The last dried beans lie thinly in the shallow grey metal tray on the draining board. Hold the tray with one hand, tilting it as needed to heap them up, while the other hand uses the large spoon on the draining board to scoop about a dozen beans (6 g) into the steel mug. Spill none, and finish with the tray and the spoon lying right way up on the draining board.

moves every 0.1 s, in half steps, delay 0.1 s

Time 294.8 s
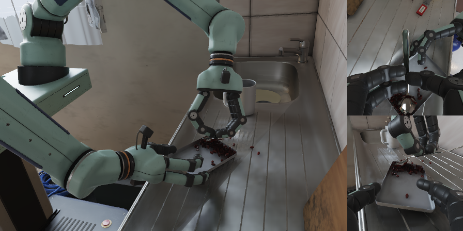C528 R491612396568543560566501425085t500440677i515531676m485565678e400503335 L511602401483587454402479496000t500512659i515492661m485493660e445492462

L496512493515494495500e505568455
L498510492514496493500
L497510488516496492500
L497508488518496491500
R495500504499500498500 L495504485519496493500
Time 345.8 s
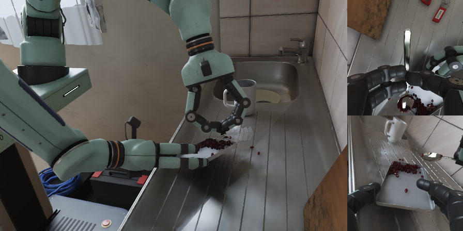C528 R490610397577542547563462432085t500440676i515531676m485565678e402499339 L514588388519592465402519496000t500513659i515493660m485493660e424479448

hold
hold
hold
hold
hold
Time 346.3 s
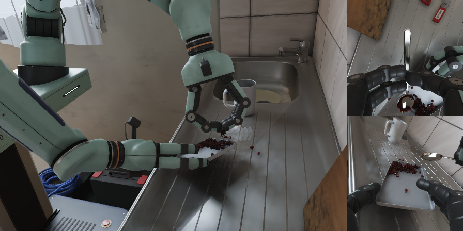C528 R490610397577542547563462432085t500440676i515531676m485565678e402499339 L514588388519592465402519496000t500513659i515493660m485493660e424479448

hold
hold
hold
hold
hold
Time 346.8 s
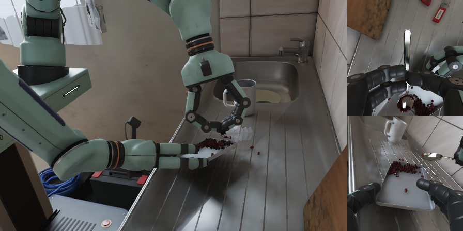C528 R490610397577542547563462432085t500440676i515531676m485565678e402499339 L514588388519592465402519496000t500513659i515493660m485493660e424479448

hold
hold
hold
hold
hold
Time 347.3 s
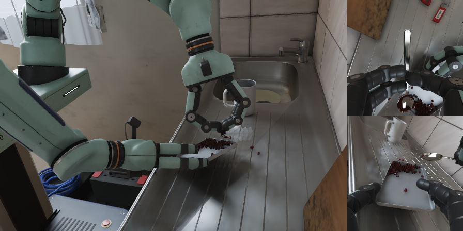C528 R490610397577542547563462432085t500440676i515531676m485565678e402499339 L514588388519592465402519496000t500513659i515493660m485493660e424479448

hold
hold
hold
hold
hold
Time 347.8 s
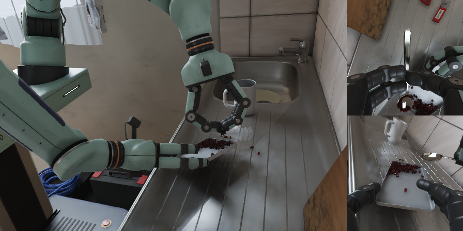C528 R490610397577542547563462432085t500440676i515531676m485565678e402499339 L514588388519592465402519496000t500513659i515493660m485493660e424479448

R497502504501498502500
R497502504504500503500
R496500502509500505500
R496500502512500507500
R498500501514500511500
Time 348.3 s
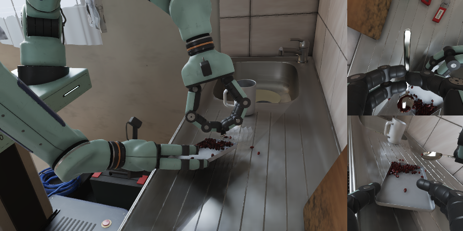C528 R490610397576543549564467430085t500440676i515531676m485565678e401500338 L514588388519592465402519496000t500513659i515493660m485493660e424479448

R498500501515500513500
R498500501517500512500e502532486
R496502502517500512500 L498500501498502501500
R496502502517500512500 L500502496497508504500
R497500504517500512500 L501506493496512506500
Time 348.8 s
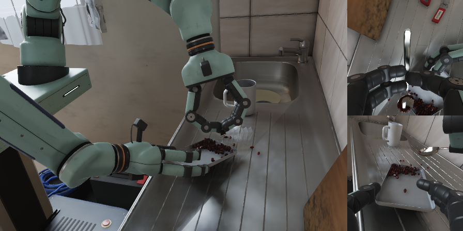C528 R491610396571544555566485426085t500440676i515531676m485565678e399501334 L514588388518592465402518497000t500513659i515493660m485493660e424479449

R498500501517502512500 L499514494495510507500
R498502501517502512500 L496522495495506503500
R498502501517500512500 L494526501494502496500
R498500501519500511500 L491528504494500492500
R496500502517502512500 L492528506493498490500
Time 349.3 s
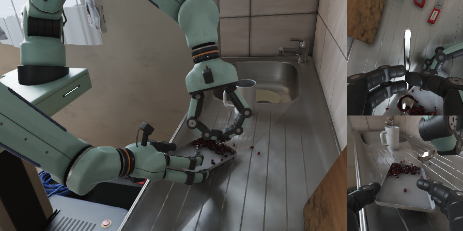C528 R491610396566543562566506425085t500440676i515531676m485565678e397504332 L514594386515590459402517502000t500513659i515493660m485493660e430482452

R496500502514502511500 L492530506495498489500
R497500504510502506500 L492528506496498491500
R497502504506500504500 L493524504
R498502501505500502500 L494518505496500497500
L494514505
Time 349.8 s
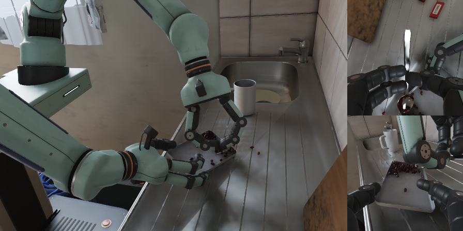C528 R491610395564542564565516425085t500440676i515531676m485565678e398505332 L513601387520588457403523501000t500513659i515493660m485493660e432482454

L495510507499500498500
L493506504
R495500503 L495506504
hold
L497504504
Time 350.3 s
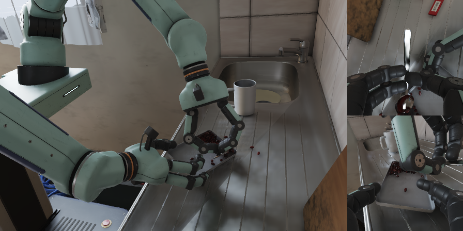C528 R491610395564541565565516425085t500440676i515531676m485565678e398505332 L512603388521588456403524501000t500513659i515493660m485493660e433482455

hold
hold
R497500504
hold
hold
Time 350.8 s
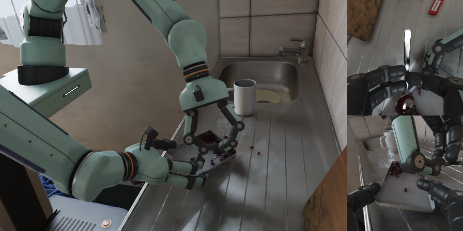C528 R491610395564541565565516425085t500440676i515531676m485565678e398505332 L512603388521588457403524501000t500513659i515493660m485493660e433482455

hold
hold
hold
hold
hold
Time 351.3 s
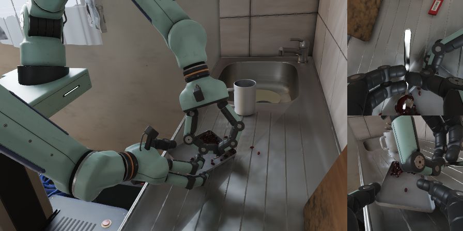C528 R491610395564541565565516425085t500440676i515531676m485565678e398505332 L512603388521588457403524501000t500513659i515493660m485493660e433482455

hold
hold
hold
hold
hold
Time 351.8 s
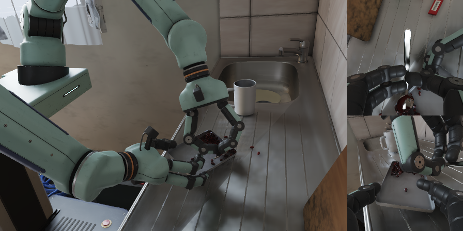C528 R491610395564541565565516425085t500440676i515531676m485565678e398505332 L512603388521588457403524501000t500513659i515493660m485493660e433482455

hold
hold
hold
hold
hold
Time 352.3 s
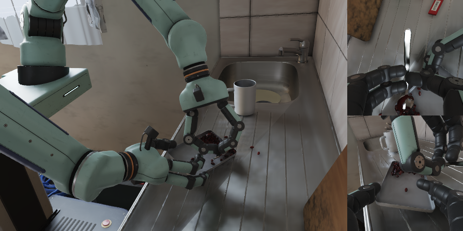C528 R491610395564541565565516425085t500440676i515531676m485565678e398505332 L512603388521588457403524501000t500513659i515493660m485493660e433482455

hold
hold
hold
hold
hold
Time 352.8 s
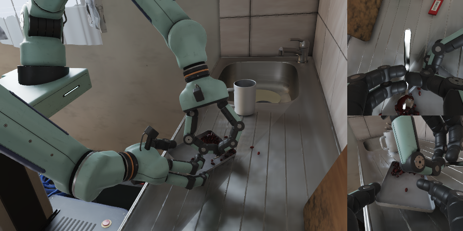C528 R491610395564541565565516425085t500440676i515531676m485565678e398505332 L512603388521588457403524501000t500513659i515493660m485493660e433482455

hold
hold
hold
hold
hold
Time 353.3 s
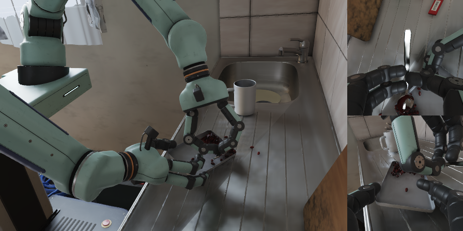C528 R491610395564541565565516425085t500440676i515531676m485565678e398505332 L512603388521588457403524501000t500513659i515493660m485493660e433482455

hold
hold
hold
hold
hold
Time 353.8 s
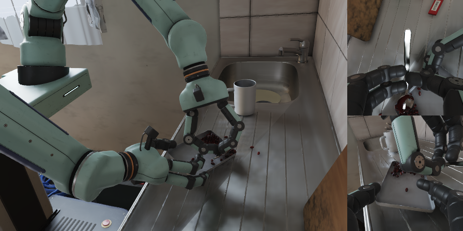C528 R491610395564541565565516425085t500440676i515531676m485565678e398505332 L512603388521588457403524501000t500513659i515493660m485493660e433482455

hold
hold
hold
hold
hold
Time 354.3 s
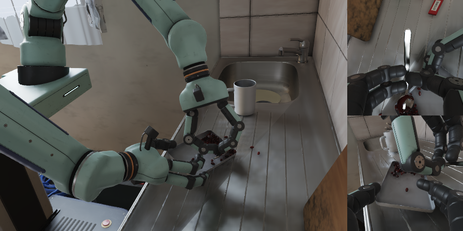C528 R491610395564541565565516425085t500440676i515531676m485565678e398505332 L512603388521588457403524501000t500513659i515493660m485493660e433482455

hold
hold
hold
L497500504
L495500507
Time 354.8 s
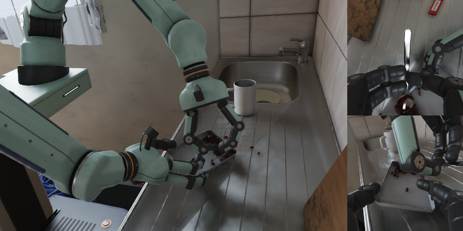C528 R491610395564541565565516425085t500440676i515531676m485565678e398505332 L512603388521588457403524501000t500513659i515493660m485493660e433482455

L492500511
L486498518
L482494527
L477492531
L477492531
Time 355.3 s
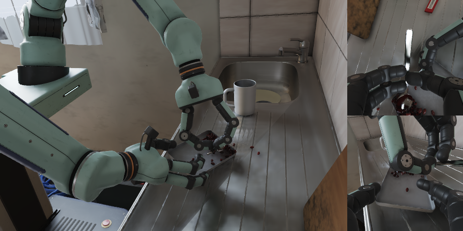C528 R491610396564541565565516426085t500440676i515531676m485565678e398505332 L509602392521588457403524501000t500513659i515493660m485492660e433479458

L476492529
L478492528
L480492528502500504500e508522485
L482494522504502505500e504528471
L486498509509506509500e504542454
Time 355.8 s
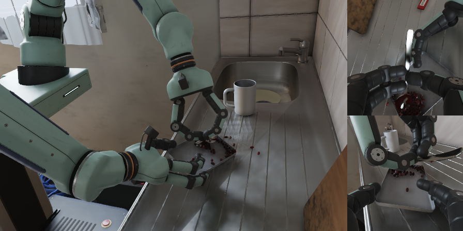C528 R491610396564541565565516426085t500440676i515531676m485565678e398505332 L504599399519588457403522502000t500513659i515493659m485492660e431472464

L493500499511512513500e510558442
L496502497514514515500
L498502496514514515500
R496500502500502500500 L498500496517514516500
L497498495517514516500
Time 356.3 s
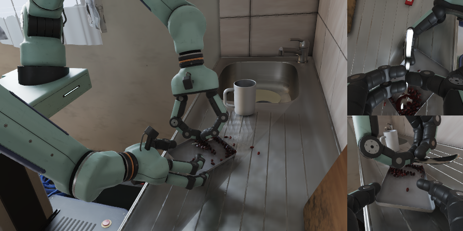C528 R491610395564541565565516425085t500440676i515531676m485565678e398505332 L503600399504594465402510514000t500513659i515493660m485492660e430477456

L497496495519512515500
L498498496519512515500t500497498m500504498
L497498495517514516500
L494502501518512518500
L488508508518510518500
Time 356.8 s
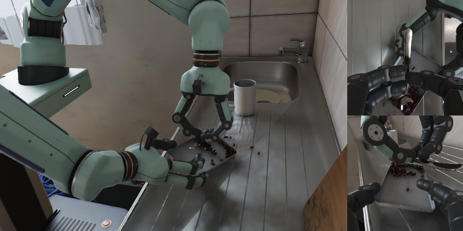C528 R491610395564541564564516425085t500440676i515531676m485565678e398505332 L503599397486597482404492527000t500513659i515493660m485492660e433489449

L486510511516508514500
hold
hold
hold
hold
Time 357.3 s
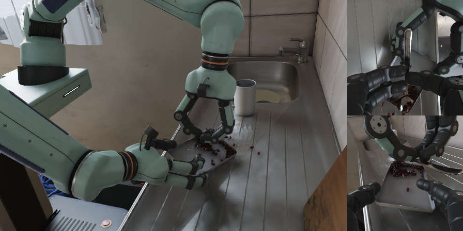C528 R491610395564541564564516425085t500440676i515531676m485565678e398505332 L502599397479597490406483530000t500513659i515493660m485493660e437499446

L486512516
hold
L485510514
hold
L486512516
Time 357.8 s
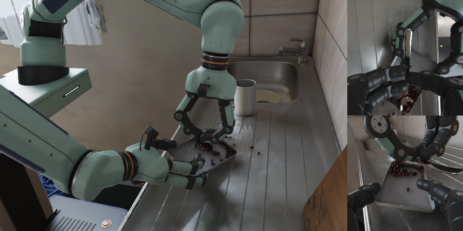C528 R491610395564541564564516425085t500440676i515531676m485565678e398505332 L503598397479597490406483530000t500513659i515493660m485493660e437499446

hold
hold
hold
hold
hold
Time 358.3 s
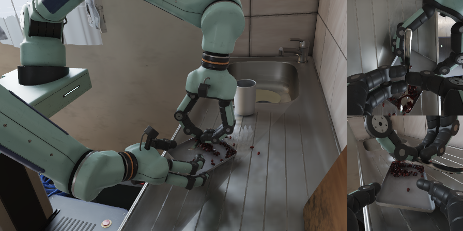C528 R491610395564541564564516425085t500440676i515531676m485565678e398505332 L503598397479597490406483530000t500513659i515493660m485493660e437499447

hold
L484512517
hold
Rt500525498m500464497
hold
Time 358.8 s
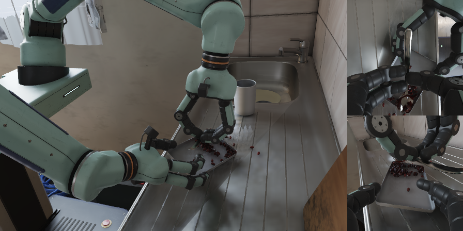C528 R491610395564541564564516425085t500440676i515531676m485565678e398505332 L503598397479597490406483530000t500513659i515493660m485493660e437499447

hold
hold
hold
hold
hold
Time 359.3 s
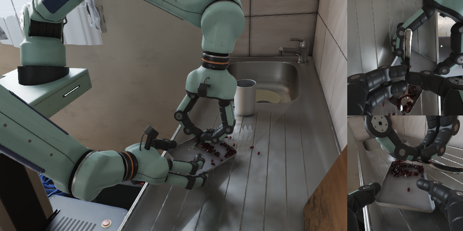C528 R491610395564541564564516425085t500440676i515531676m485565678e398505332 L503598397479597490406483530000t500513659i515493660m485493660e437499446

L488510512499496498500
L495506507495494494500
L502500499487492486500
Rt500524498m500465497 L507496496483488484500
L511496495484486481500
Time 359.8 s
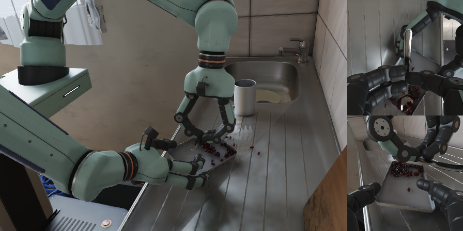C528 R491610395564541564564516425085t500440676i515531676m485565678e398505332 L504599396486598483404491527000t500513659i515493660m485493660e435494447

L514494491483486479500
L511498490481488480500
L510498493481486480500
L506502495481486480500
L505504496482484482500
